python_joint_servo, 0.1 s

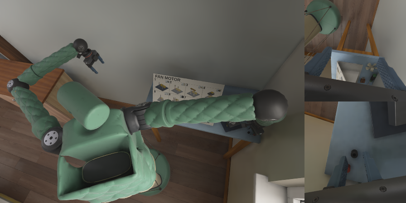R joints 40 126 -119 100 139 -23 22, -66 -917 38, 0 0 -100, 100 -1 0, 31. L joints 92 36 -80 117 104 -90 -43, 622 8 383, -12 -17 -98, 82 -58 0, 90. Torso joints 903. Base. Camera -312 -313 1296, 49 1 -87, -24 -96 -15
right.servo_j([0.706, 2.199, -2.084, 1.747, 2.419, -0.396, 0.385])
right.gripper.move(0.031)
left.servo_j([1.599, 0.626, -1.399, 2.035, 1.814, -1.573, -0.755])
left.gripper.move(0.090)
torso.move(0.903)
base.move(0.000, 0.000, 0.000)

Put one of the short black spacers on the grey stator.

right.servo_j([0.713, 2.166, -2.111, 1.731, 2.448, -0.370, 0.364])
left.servo_j([1.598, 0.627, -1.400, 2.036, 1.813, -1.572, -0.755])
torso.move(0.904)
